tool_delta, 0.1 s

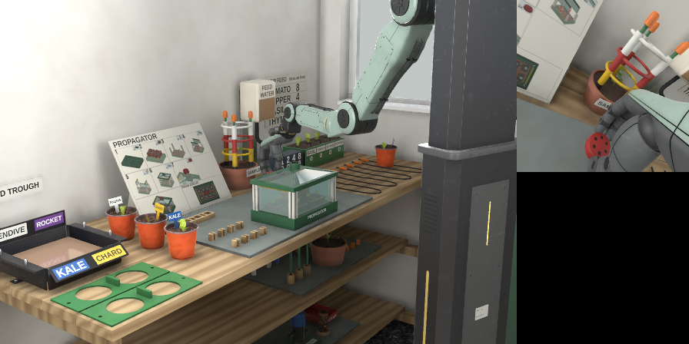R 40 592 2319, 0 100 0, -57 0 82, 36, tips 19 27 148, 31 82 150, 8 82 150, -13 51 69. Camera 684, 0 25 97, 100 1 0

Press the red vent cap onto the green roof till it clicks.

R508478471501501505485t504532491i498482495m500485495r500500499
